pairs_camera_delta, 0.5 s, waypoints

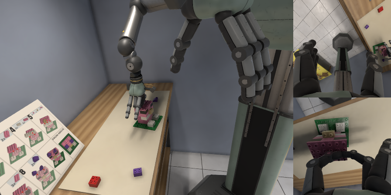R -30 53 852, 11 88 47, -39 47 -79, 0, tips 0 -9 127, 23 101 131, 0 5 128, -23 102 130. L 103 -41 275, 12 88 47, -60 -31 73, 126, tips 0 76 145, 23 -74 147, 0 -74 147, -23 -74 147. Base. Camera 555, -11 -88 -46

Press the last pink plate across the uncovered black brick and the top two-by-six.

R: position x=-1 y=-10 z=-3 rotation rx=+0.1 ry=+0.1 rz=+0.0 thumb thumb_x=+0 thumb_y=+2 thumb_z=-1 index index_x=+0 index_y=-11 index_z=+8 middle middle_x=+0 middle_y=-6 middle_z=-2 ring ring_x=+0 ring_y=-9 ring_z=+8 | L: position x=-1 y=-1 z=+0 | base forward=+0 left=+0 turn_left=+0.0
